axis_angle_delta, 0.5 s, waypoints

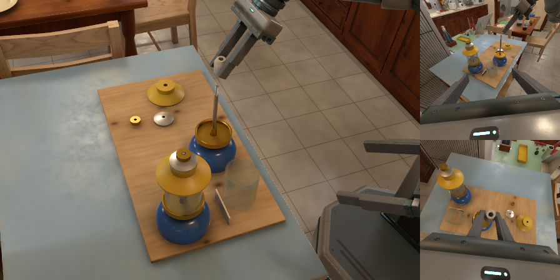R 660 -330 285, 57 -7 -82, -13 -99 0, 31. L 612 69 302, 35 -79 -51, -89 -44 7, 128. Camera 1146 358 929, -39 -57 -73, -85 52 5

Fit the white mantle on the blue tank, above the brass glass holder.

right position: 2.5 2.7 0.5; rotation: -0.01 -0.31 0.95 1.3; gripper: 3.0
left position: 0.0 0.0 0.0; rotation: -0.91 -0.37 -0.21 0.1
